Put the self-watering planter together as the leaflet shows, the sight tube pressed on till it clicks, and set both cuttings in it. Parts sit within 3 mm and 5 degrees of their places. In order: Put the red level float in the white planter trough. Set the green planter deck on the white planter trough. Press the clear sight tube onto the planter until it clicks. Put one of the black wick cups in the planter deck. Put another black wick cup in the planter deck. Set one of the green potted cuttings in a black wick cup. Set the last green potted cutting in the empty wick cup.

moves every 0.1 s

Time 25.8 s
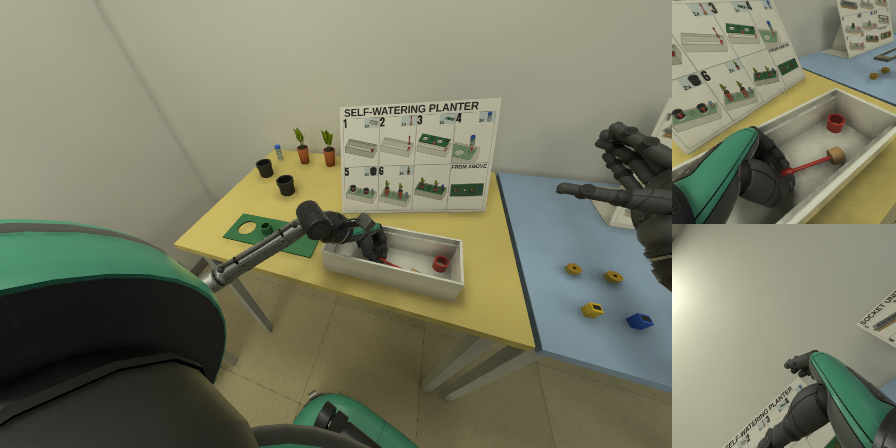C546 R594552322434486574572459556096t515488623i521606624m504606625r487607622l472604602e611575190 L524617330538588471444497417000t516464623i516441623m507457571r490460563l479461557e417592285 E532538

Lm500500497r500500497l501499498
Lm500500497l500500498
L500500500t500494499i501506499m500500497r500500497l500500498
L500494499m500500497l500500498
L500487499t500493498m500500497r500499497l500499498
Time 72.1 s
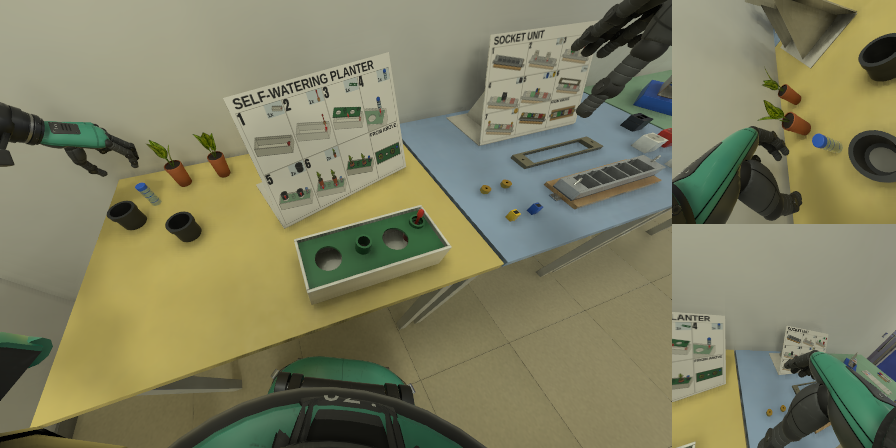C554 R581531325485594531536476590096t515488623i521606624m504606625r487607622l472604602e629543240 L364594363485597521418500443053t515487624i524419625m506419625r490460566l479461560e389553270 E505546

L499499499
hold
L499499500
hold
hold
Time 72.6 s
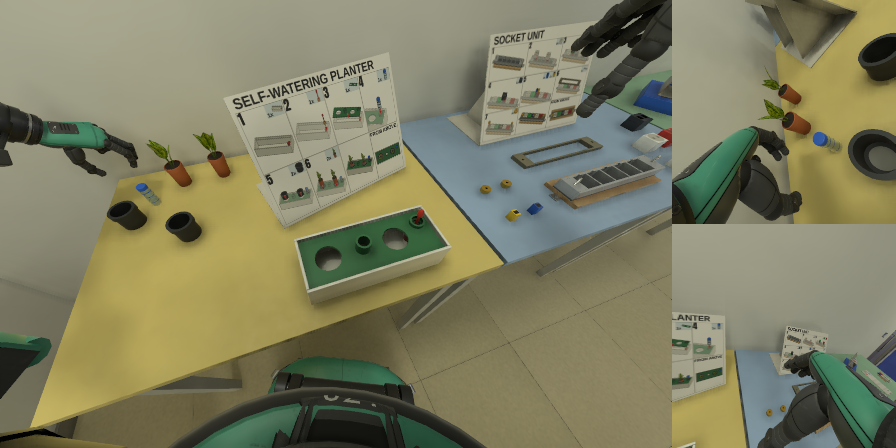C554 R581531325485594531536476590096t515488623i521606624m504606625r487607622l472604602e629543240 L364594363485597521418500443053t515487624i524419625m506419625r490460566l479461560e389553270 E505546

L506491497500503500500
L511483493499506500500
L515484489498509499500
L519489487498511498500
L520499487498512499500
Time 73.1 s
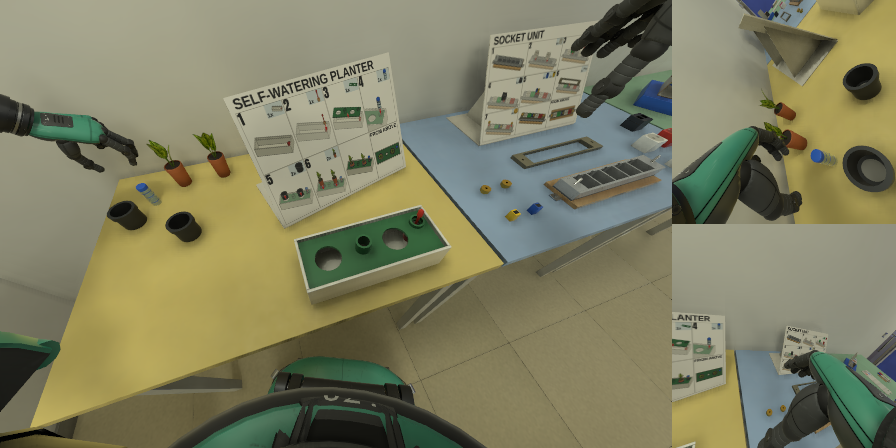C554 R581531325485594531536476590096t515488623i521606624m504606625r487607622l472604602e629543240 L370588359489597521412500453053t515487624i524419625m506419625r490460566l479461560e387552267 E505546

L518508488498511499500
L515513489498508498500
L511514492499505499500
L506510496499503499500
hold
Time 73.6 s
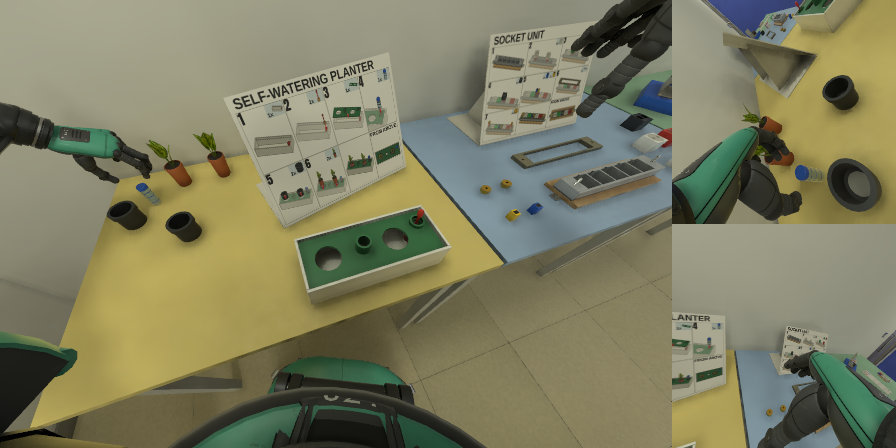C554 R581531325485594531536476590096t515488623i521606624m504606625r487607622l472604602e629543240 L378594354493598519406500466053t515487624i524419625m506419625r490460566l479461560e386555263 E505546

hold
hold
L501508499t500495500i500505500m500505500
L501517499
L501518499t500495500i500505500m500505500
